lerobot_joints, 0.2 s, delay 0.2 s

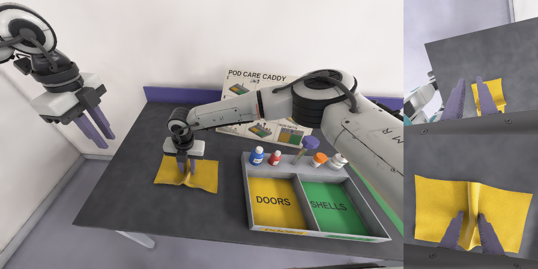R joints 91 3 -114 79 -84 67 87, 456 23 14, 0 0 -100, -23 -97 0, 32. L joints 111 50 -99 103 -76 93 128, 449 240 225, 1 0 -100, 97 -25 1, 24. Torso joints 383. Base. Head -5 46. Camera 150 -7 533, 69 -6 -72, -9 -100 0
{"right_j1.pos": 91.4, "right_j2.pos": 2.9, "right_j3.pos": -113.8, "right_j4.pos": 78.6, "right_j5.pos": -83.7, "right_j6.pos": 67.0, "right_j7.pos": 87.4, "right_grip.pos": 25, "left_j1.pos": 110.5, "left_j2.pos": 50.2, "left_j3.pos": -99.1, "left_j4.pos": 103.4, "left_j5.pos": -75.9, "left_j6.pos": 93.3, "left_j7.pos": 128.3, "left_grip.pos": 19, "t1.pos": 383.0, "forward.pos": 0.0, "left.pos": 0.0, "turn_left.pos": 0.0, "pan.pos": -5.1, "tilt.pos": 46.0}

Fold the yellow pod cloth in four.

{"right_j1.pos": 91.0, "right_j2.pos": 2.9, "right_j3.pos": -113.9, "right_j4.pos": 78.3, "right_j5.pos": -83.6, "right_j6.pos": 66.9, "right_j7.pos": 87.0, "right_grip.pos": 20, "left_j1.pos": 110.5, "left_j2.pos": 50.1, "left_j3.pos": -99.1, "left_j4.pos": 103.3, "left_j5.pos": -75.9, "left_j6.pos": 93.3, "left_j7.pos": 128.2, "left_grip.pos": 19, "t1.pos": 382.8, "forward.pos": 0.0, "left.pos": 0.0, "turn_left.pos": 0.0, "pan.pos": -5.0, "tilt.pos": 46.0}
